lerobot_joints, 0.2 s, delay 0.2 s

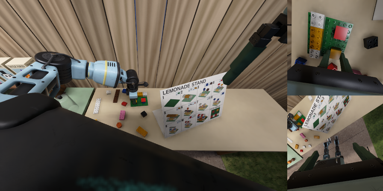R joints 128 33 -64 112 -58 116 -89, 337 -142 1252, 0 0 -100, 0 -100 0, 110. L joints 101 38 -110 92 -98 66 -8, 495 223 818, 0 0 -100, -90 -43 0, 31. Torso joints 465. Base. Head 20 52. Camera 145 26 1376, 58 21 -79, 34 -94 0
{"right_j1.pos": 128.1, "right_j2.pos": 33.3, "right_j3.pos": -63.5, "right_j4.pos": 112.5, "right_j5.pos": -58.0, "right_j6.pos": 115.7, "right_j7.pos": -89.4, "right_grip.pos": 100, "left_j1.pos": 101.2, "left_j2.pos": 38.5, "left_j3.pos": -110.0, "left_j4.pos": 91.9, "left_j5.pos": -97.6, "left_j6.pos": 65.7, "left_j7.pos": -8.3, "left_grip.pos": 28, "t1.pos": 465.0, "forward.pos": 0.0, "left.pos": 0.0, "turn_left.pos": 0.0, "pan.pos": 20.1, "tilt.pos": 51.9}

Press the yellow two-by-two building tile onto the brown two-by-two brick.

{"right_j1.pos": 128.2, "right_j2.pos": 33.3, "right_j3.pos": -63.5, "right_j4.pos": 112.4, "right_j5.pos": -58.0, "right_j6.pos": 115.7, "right_j7.pos": -89.4, "right_grip.pos": 100, "left_j1.pos": 101.7, "left_j2.pos": 38.8, "left_j3.pos": -109.8, "left_j4.pos": 92.5, "left_j5.pos": -97.4, "left_j6.pos": 66.2, "left_j7.pos": -8.3, "left_grip.pos": 0, "t1.pos": 465.0, "forward.pos": 0.2, "left.pos": 0.1, "turn_left.pos": 0.0, "pan.pos": 20.1, "tilt.pos": 51.9}
